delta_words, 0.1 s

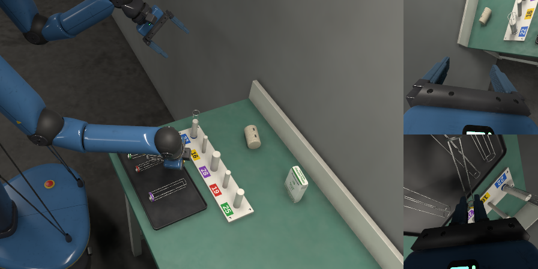R 13 1016 744, 16 90 40, 8 -41 91, 18. L -23 799 1060, 75 66 -5, -62 68 -40, 94. Camera 1924, 6 76 64, 100 -8 0

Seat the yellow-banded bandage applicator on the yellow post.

R right 12 up 20 away 10 tipaway 13 cw 15 tipleft 8 close 5 L right 0
